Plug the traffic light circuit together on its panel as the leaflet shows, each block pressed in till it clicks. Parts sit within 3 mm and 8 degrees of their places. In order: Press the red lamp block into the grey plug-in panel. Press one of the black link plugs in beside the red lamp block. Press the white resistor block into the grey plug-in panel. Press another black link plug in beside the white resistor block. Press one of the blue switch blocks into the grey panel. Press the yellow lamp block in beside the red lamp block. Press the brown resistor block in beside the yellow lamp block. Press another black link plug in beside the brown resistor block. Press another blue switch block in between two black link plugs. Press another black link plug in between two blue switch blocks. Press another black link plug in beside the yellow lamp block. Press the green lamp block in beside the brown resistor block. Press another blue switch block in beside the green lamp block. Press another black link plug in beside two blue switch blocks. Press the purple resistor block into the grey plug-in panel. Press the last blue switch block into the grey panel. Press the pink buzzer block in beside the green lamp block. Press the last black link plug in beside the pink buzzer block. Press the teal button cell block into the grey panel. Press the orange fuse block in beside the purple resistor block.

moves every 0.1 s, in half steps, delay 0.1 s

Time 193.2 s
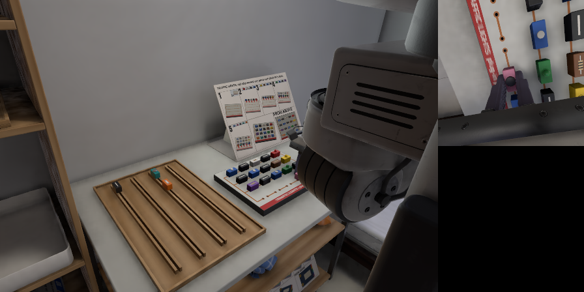C527 R568621438485598488437500578017e628552371

R500512500
hold
hold
R500500500
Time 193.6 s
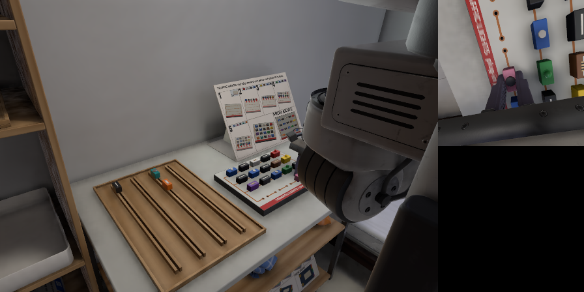C527 R568622438485598488437500578017e628552371

hold
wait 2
R500500500500500500515
hold
hold
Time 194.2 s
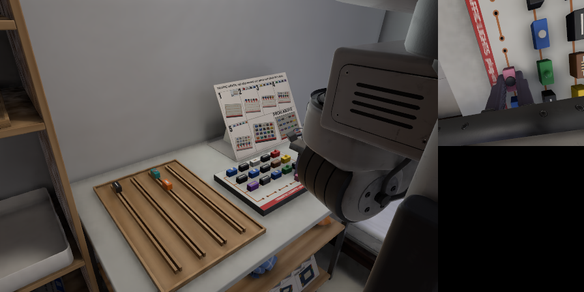C527 R568622438485598488437500578017e628552371

hold
hold
hold
R500492500
R498472501
